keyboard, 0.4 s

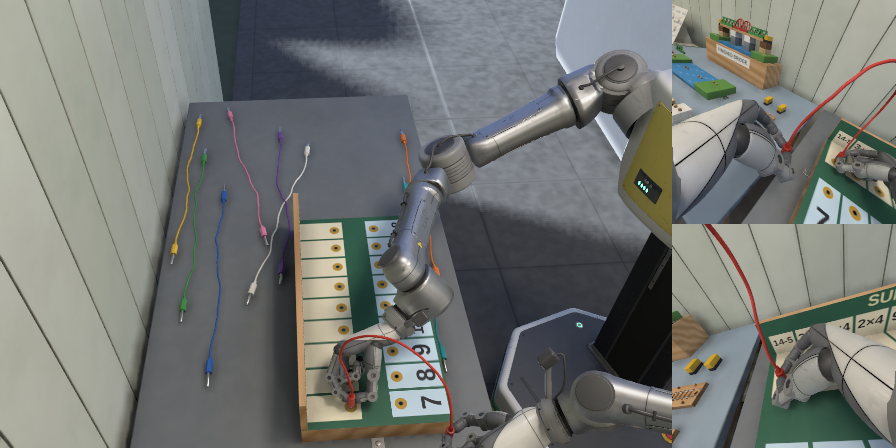R 29 989 552, -14 62 -77, -98 2 19, 1, tips 18 38 122, 19 61 124, 7 49 67, -11 47 60. L 182 921 457, -62 64 45, 59 0 81, 1, tips 18 -40 122, 18 -65 124, 7 -48 70, -11 -45 62. Base. Camera 1056, 0 71 71, 100 0 0

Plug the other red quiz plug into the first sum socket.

R> f14 s1 x1 thumb 2 9 -8 index 3 -9 -10 L> x1
